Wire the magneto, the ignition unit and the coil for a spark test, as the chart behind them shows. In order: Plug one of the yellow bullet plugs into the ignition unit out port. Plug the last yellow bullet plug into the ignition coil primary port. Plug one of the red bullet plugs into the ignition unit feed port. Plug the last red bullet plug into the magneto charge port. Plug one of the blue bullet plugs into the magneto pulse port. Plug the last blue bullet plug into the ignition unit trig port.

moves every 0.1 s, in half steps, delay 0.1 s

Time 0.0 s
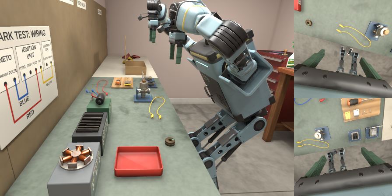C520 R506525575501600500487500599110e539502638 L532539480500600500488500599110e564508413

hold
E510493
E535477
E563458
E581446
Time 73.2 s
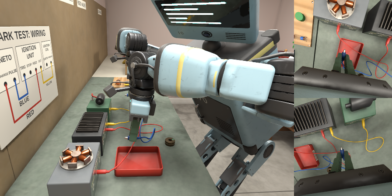C520 R483572438492600499492500600010e468525513 L487583370486599499492500600011e556524322

R505510494 L443576510
L449562505
L463540500
L477522499
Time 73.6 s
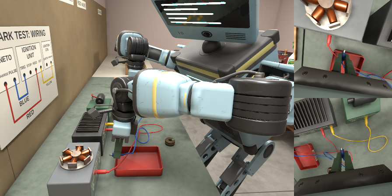C520 R484574437492600499492500600010e468525512 L476597372485599499492500600011e547532327

L489508498
hold
hold
hold
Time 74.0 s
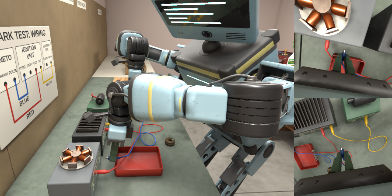C520 R484574437492600499492500600010e468525512 L475598372485599499492500600011e546533328

hold
L493504500
L483510500
L478508501
L477504499
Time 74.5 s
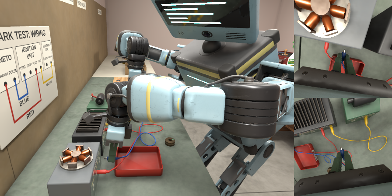C520 R484574437492600499492500600010e468525512 L473599372485599499492500600011e544534329

L478502496
L479500498
L479500498500500503500e488498511
L476500498e491498509
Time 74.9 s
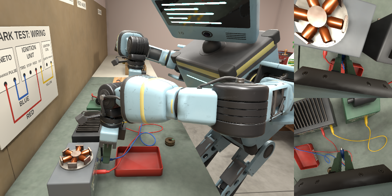C520 R484573437492600499492500600010e468525512 L469600371486599499492500600011e542534332

Le498496504
hold
hold
hold
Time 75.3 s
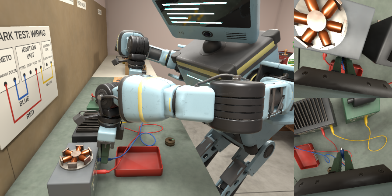C520 R484573437492600499492500600010e468525512 L468600371486599499492500600011e541534332

L496500501500500503500
L506500501500500500500
hold
hold
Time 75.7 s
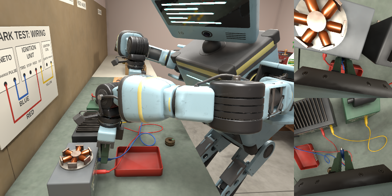C520 R484574437492600499492500600010e468525512 L468600371486599498492500600011e541534332

hold
L503498500500500500500
hold
L503498500
hold
L503498500500500500521
hold
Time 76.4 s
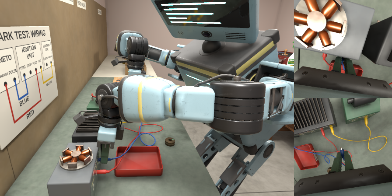C520 R484574437492600499492500600010e468525512 L468600371486599499492500600011e541534332

hold
hold
L503498500
L510488500
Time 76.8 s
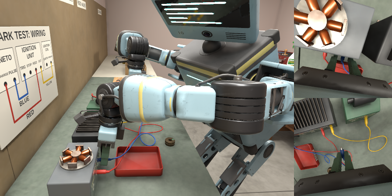C520 R484574437492600499492500600010e468525512 L469599371486599499492500600032e542533331

R500500497 L519474499
R500504490 L531456492501500502500
R500510476 L546444481
R501518457 L562440467500500503500
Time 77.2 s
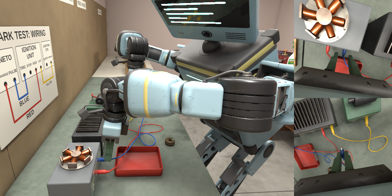C520 R484574436492600499492500600010e467526509 L474592370485599499492500600032e548529327

R502528439501500502500 L574442456501500504500e581466451
R502534422 L579446449501500504500
R501538413500502503500 L582450445500500503500
R498540410e509512417 L580452444498500504500
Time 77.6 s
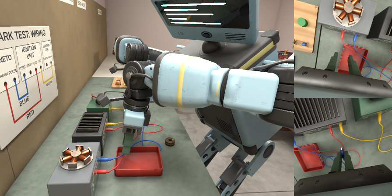C520 R484581421491600500492499600010e467529493 L490580360481598499492500600032e567524316

R496544409498500501500 L580454444501500504500
R491546413 L582454445501500504500
R482550424 L583454444500500503500
R472546444 L580454444500500503500
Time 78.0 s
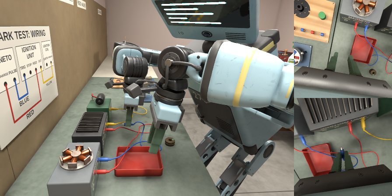C520 R482591402491600500492499600010e470534475 L508569347477597499492500600032e590525308

R468538466 L579454445500500503500
R474526484500500503500 L582454445500500503500
R484514495 L583454444498500504500
R492506499 L582454445498500504500
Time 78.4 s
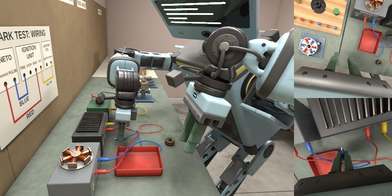C520 R476598395489599500492499600010e471538471 L526559335474597498492500600032e611530307

L576456447500500503500
L567462453501500502500
L555470463500500503500
L535480477
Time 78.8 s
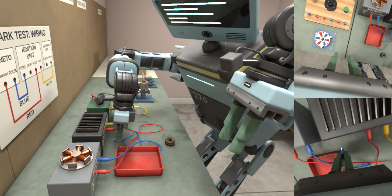C520 R476599395489599500492500600010e471538472 L542550324471596498492500600032e624536309

L518488487
L507496492
hold
L500500500
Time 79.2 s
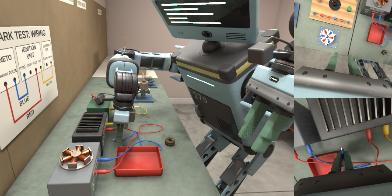C520 R476599395489599500492499600010e471538472 L545548321471596498493500600032e626537309

hold
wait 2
L497500500
hold
hold
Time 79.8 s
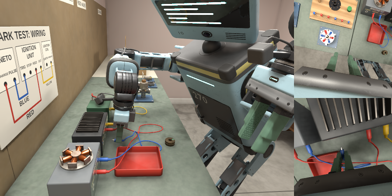C520 R476599395489599500492499600010e471538472 L545548321471596498492500600032e625537309

hold
R493502498
R484504495
R478506494499500498500
R475506493
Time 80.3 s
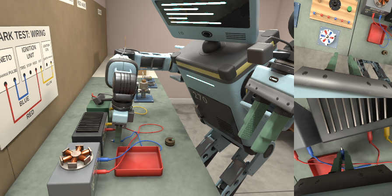C520 R473599394489599500492500600010e471539471 L545548321471596498492500600032e625537309

R476504495
R479500498
R480500500
R482500499
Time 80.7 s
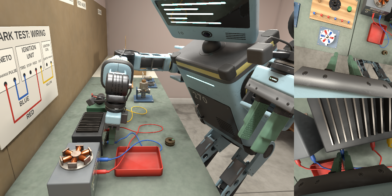C520 R469600394490600499492500600010e471539471 L545548321471596498492500600032e625537309

R479500498
R476500498 L497502500
R474500499
R474500499498502507500
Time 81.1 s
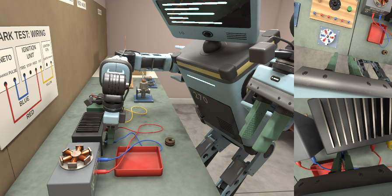C520 R469600394493600500492499600010e472540471 L546547321470596497492500600032e626537309

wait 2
R473502497
R470502497
R469502498
R466502498
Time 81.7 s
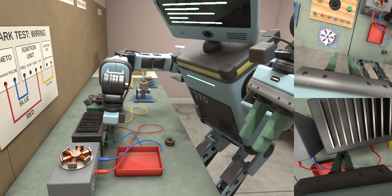C520 R468600394493600500492500600010e472540470 L546547322470596497492500600032e625537309

hold
hold
hold
hold
R469502498
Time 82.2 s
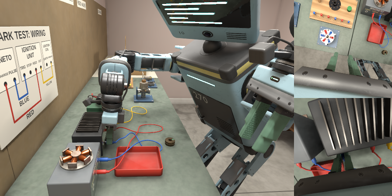C520 R468600394493600500492500600010e472540470 L546547321470596498492500600032e625537309

R466502498
hold
hold
hold
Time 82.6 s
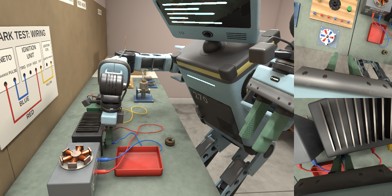C520 R467600394493600500492500600011e472540470 L546547321470596498492500600032e625537309

R472500498500502503500
R472498498499502498500
R472496498498502497500
R472496498498502497500
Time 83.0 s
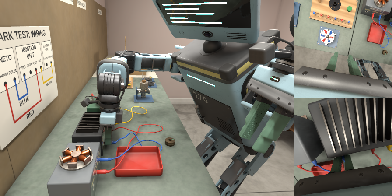C520 R467600393498600500492500600010e472541470 L546547321470596498492500600032e625537309

R472496498498502501500
hold
hold
hold
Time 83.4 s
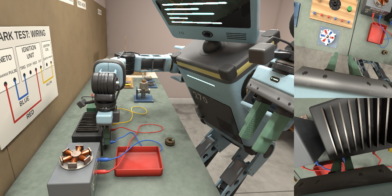C520 R465600393501600499492501600010e472541470 L545548321471596498492500600032e625537309

R484498505
R481498504
R479500505
R476500505
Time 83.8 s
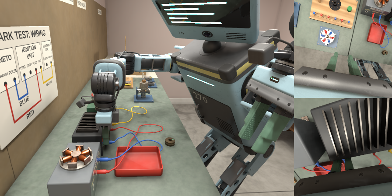C520 R465600393501600499492501600010e472542470 L546548321471596498492500600032e625537309

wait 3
R476500505
R474500504
R472500506
R471502504
hold
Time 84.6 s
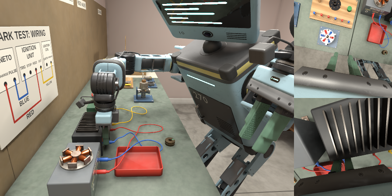C520 R465600393500600499491501600010e472542470 L546547321470596498492500600032e626537309

hold
R471502504501504512500
R471502504500504517500
R471504504500504520500
R471504504499504523500
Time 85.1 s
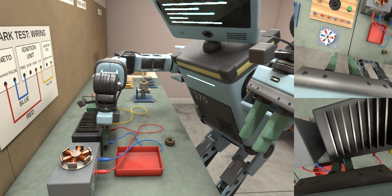C520 R465600393495600499491500600010e472541470 L546548321470596498492500600032e625537309

R471504504498506524500
R471504504498504524500
R471502504499504518500
hold
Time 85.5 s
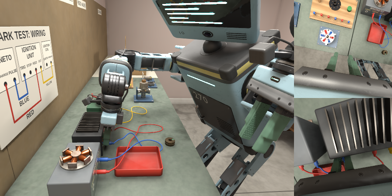C520 R465600393484599498491501600010e472539471 L546548321470596498492500600032e625537309

hold
hold
R471502504499504513500
R471504504499504516500
R471504504500504517500
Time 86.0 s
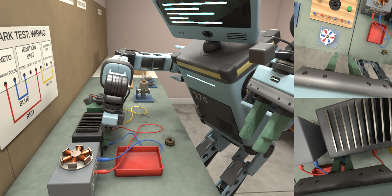C520 R465600393481598498491501600010e472539471 L546548321470596498492500600032e625537309

R471504504500504517500
R471504504499504518500
R471506504499504518500
hold
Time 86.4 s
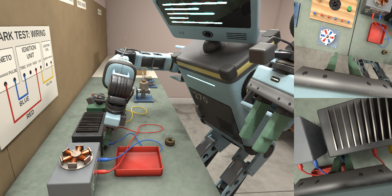C520 R465600393475597497491500600010e472538470 L546548321470596498492500600032e625537309

hold
R489500505502504486500
R506498508504504468511
R510498507503504473500
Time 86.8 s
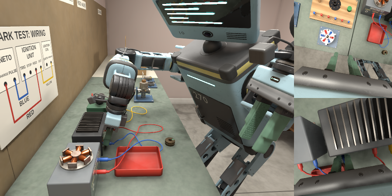C520 R465600393482598498491501600010e471539471 L545548321471596498492500600032e625537309

hold
hold
R502498499
R510500500
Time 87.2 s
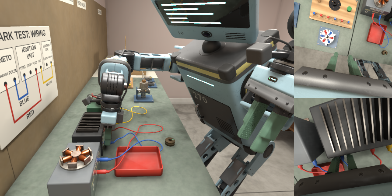C520 R466600394490600499493500600021e471540471 L545548321471596498492500600032e625537309

R522500503
R528500504
R524500502500500500478
R516500501
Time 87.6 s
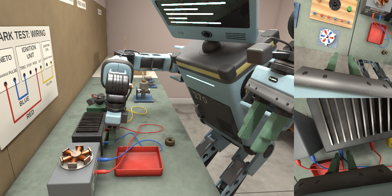C520 R471600394490599499493500600019e471539471 L545548321471596498492500600032e625537309

hold
hold
R504500502
R498500501
R494500502
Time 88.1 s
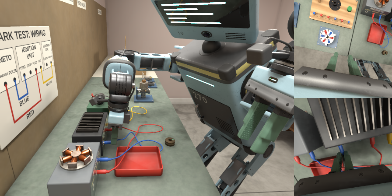C520 R472600394489599499493501600010e471539471 L545548321471596498492500600032e625537309

R488500501
R483500500
hold
hold
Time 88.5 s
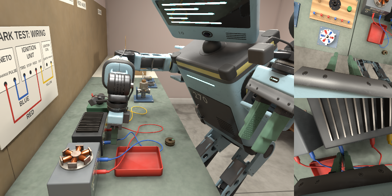C520 R471600394491600499492500600010e471540471 L546548321471596498492500600032e626537309

hold
hold
R498500501
R506500501500500500500
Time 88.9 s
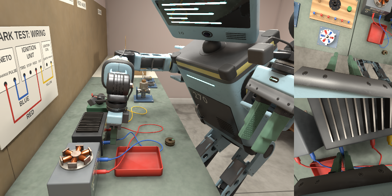C520 R471600394491600499492500600010e471540471 L545548321471596498492500600032e625537309

R508498501
hold
hold
R503498500500500500500
hold
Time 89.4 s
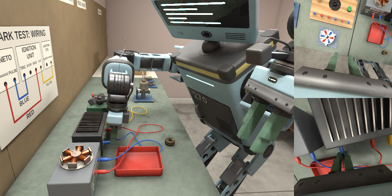C520 R471600394490600499492501600010e471540471 L545548321471596498492500600032e625537309

hold
hold
R500500500500500500500
hold
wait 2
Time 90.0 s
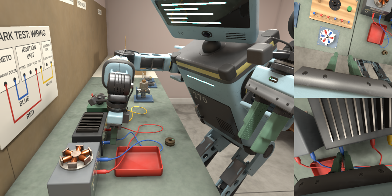C520 R471600394490600499492501600010e471540471 L545548321471596498492500600032e625537309

R500500500500500500521
hold
hold
hold
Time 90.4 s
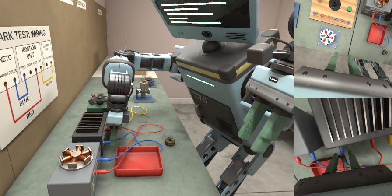C520 R471600394490600499492501600031e471540471 L545548321471596498492500600032e625537309

hold
R503494500
R508484501500500497500
R512466506
R515448514
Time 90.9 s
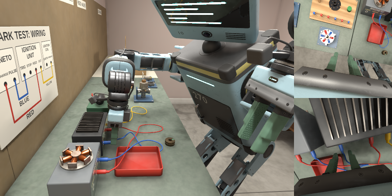C520 R473596394491600499492501600031e471538472 L545548321471596498492500600032e625537309

R520438530
R524432550
R527436567
R528444579
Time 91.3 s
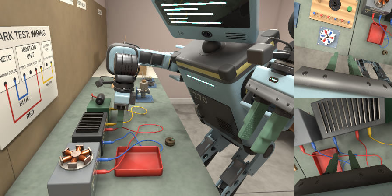C520 R478581404491600499492501600031e469530481 L545548321471596498492500600032e625537309

R530452585
R529454588
R527458577
R523466565e501476556
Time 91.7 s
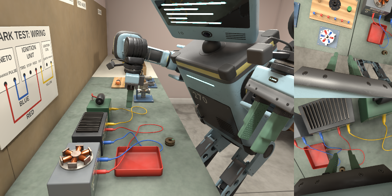C520 R484571422491600498492501600031e468525497 L545548321471596498492500600032e625537309

R517476550
R511484532
R506492515
hold
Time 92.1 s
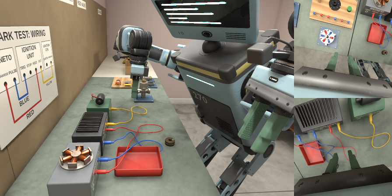C520 R487567430491600499492501600031e468522503 L545548321471596498492500600032e625537309

hold
hold
hold
hold
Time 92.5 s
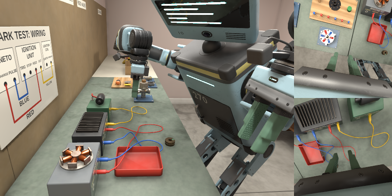C520 R487567430491600499492500600031e468522503 L545548321471596498492500600032e625537309

hold
hold
hold
hold
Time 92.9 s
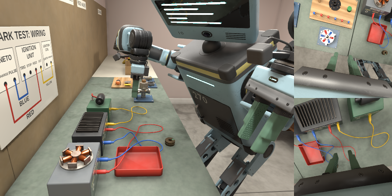C520 R487567430492600499492500600031e468522503 L545548321471596498492500600032e625537309

done
